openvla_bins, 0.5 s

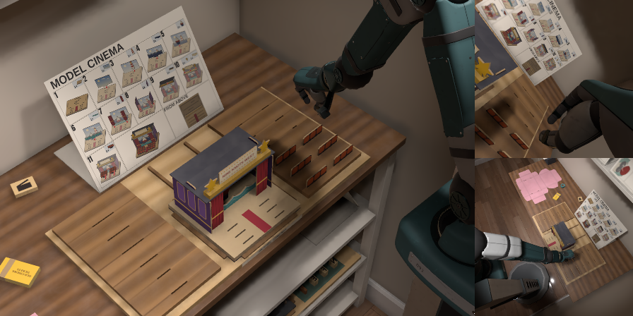R 168 -125 1688, 15 49 86, -70 -56 44, 5, tips 15 32 124, 15 62 125, 7 44 74. Base. Camera 1380, 0 -69 -73

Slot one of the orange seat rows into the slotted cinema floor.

128 128 128 128 128 128 14 128 128 128 128 128 128 128 128 128 103 128 128
